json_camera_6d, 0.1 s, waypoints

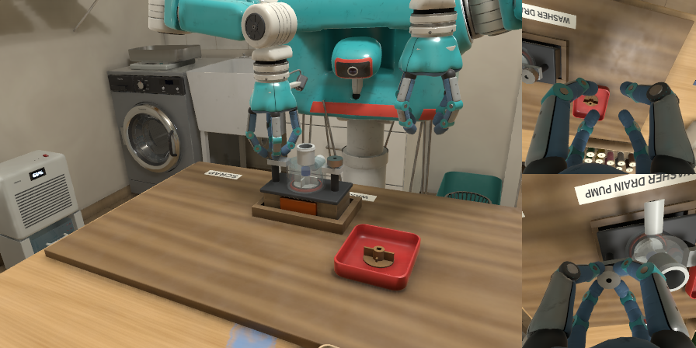R 24 -44 765, 5 92 38, 10 38 -92, 19, tips 0 -16 123, 16 0 123, 0 17 123, -17 0 123. L 247 -78 637, 8 92 39, 89 -24 40, 39, tips 0 27 123, 26 0 123, 0 -26 123, -26 0 123. Base. Camera 383, -7 -92 -38
{"right": {"position": [0.024, -0.044, 0.765], "rotation": [0.994, -0.083, 0.069, 0.096, 0.378, -0.921], "gripper": 0.019, "thumb": [0.000, -0.016, 0.123], "index": [0.016, 0.000, 0.123], "middle": [0.000, 0.017, 0.123], "ring": [-0.017, 0.000, 0.123]}, "left": {"position": [0.247, -0.078, 0.637], "rotation": [-0.458, -0.314, 0.832, 0.886, -0.241, 0.397], "gripper": 0.039, "thumb": [0.000, 0.027, 0.123], "index": [0.026, 0.000, 0.123], "middle": [0.000, -0.026, 0.123], "ring": [-0.026, 0.000, 0.123]}, "base": [0.000, 0.000, 0.000]}

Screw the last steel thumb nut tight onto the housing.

{"right": {"position": [0.025, -0.044, 0.764], "rotation": [0.824, 0.175, -0.538, -0.563, 0.348, -0.749], "gripper": 0.005, "thumb": [0.000, -0.003, 0.117], "index": [0.001, 0.000, 0.115], "middle": [0.000, 0.001, 0.114], "ring": [0.001, 0.000, 0.114]}, "left": {"position": [0.248, -0.077, 0.637], "rotation": [-0.452, -0.315, 0.835, 0.889, -0.237, 0.391], "gripper": 0.040, "thumb": [0.000, 0.027, 0.123], "index": [0.026, 0.000, 0.123], "middle": [0.000, -0.026, 0.123], "ring": [-0.026, 0.000, 0.123]}, "base": [0.000, 0.000, 0.000]}
